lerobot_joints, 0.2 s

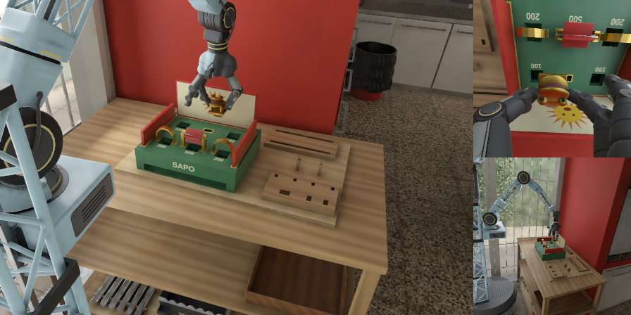R joints 18 32 1 106 1 37 -103, 696 -196 224, 8 -1 -100, 8 100 0, 43, tips 0 -35 176, 30 94 176, 0 32 178, -30 94 176. Torso joints 576. Camera -403 -508 777, 81 18 -56, 24 -97 4
{"j1.pos": 18.3, "j2.pos": 32.3, "j3.pos": 1.0, "j4.pos": 105.7, "j5.pos": 0.7, "j6.pos": 37.4, "j7.pos": -103.3, "grip.pos": 28, "thumb_x.pos": 0.0, "thumb_y.pos": -34.6, "thumb_z.pos": 175.7, "index_x.pos": 30.3, "index_y.pos": 94.3, "index_z.pos": 176.4, "middle_x.pos": 0.0, "middle_y.pos": 32.0, "middle_z.pos": 177.8, "ring_x.pos": -30.3, "ring_y.pos": 94.3, "ring_z.pos": 176.4, "t1.pos": 575.7}

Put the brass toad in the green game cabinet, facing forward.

{"j1.pos": 15.1, "j2.pos": 35.3, "j3.pos": 1.1, "j4.pos": 104.5, "j5.pos": 0.3, "j6.pos": 35.4, "j7.pos": -99.8, "grip.pos": 19, "thumb_x.pos": 0.0, "thumb_y.pos": -18.4, "thumb_z.pos": 171.6, "index_x.pos": 30.3, "index_y.pos": 95.0, "index_z.pos": 176.5, "middle_x.pos": 0.0, "middle_y.pos": 7.0, "middle_z.pos": 169.8, "ring_x.pos": -30.3, "ring_y.pos": 94.2, "ring_z.pos": 176.5, "t1.pos": 575.8}
